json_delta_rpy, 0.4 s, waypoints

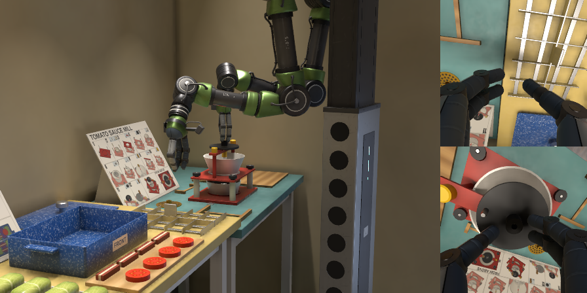R 356 47 225, -5 6 -100, -65 75 7, 36, tips 0 -27 146, 12 26 147, -12 26 146. L 282 454 192, 0 0 -100, -21 98 0, 23, tips 0 20 145, 12 -20 146, -12 -20 146. Base. Camera -736 1902 536, 51 -85 -16, -86 -51 0

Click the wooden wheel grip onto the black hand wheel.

{"right": {"position": {"x": 22.8, "y": -40.7, "z": 28.2}, "rotation": {"roll": 0.2, "pitch": -0.2, "yaw": 1.7}, "grip": 0.29, "thumb": {"thumb_x": 0.0, "thumb_y": -0.1, "thumb_z": 0.0}, "index": {"index_x": 0.0, "index_y": 0.1, "index_z": -0.1}, "middle": {"middle_x": 0.0, "middle_y": 0.1, "middle_z": -0.1}}, "left": {"position": {"x": 0.0, "y": -0.1, "z": 0.1}, "thumb": {"thumb_x": 0.0, "thumb_y": 0.4, "thumb_z": 0.4}, "index": {"index_x": 0.0, "index_y": -0.6, "index_z": 0.0}, "middle": {"middle_x": 0.0, "middle_y": 0.1, "middle_z": 0.0}}}
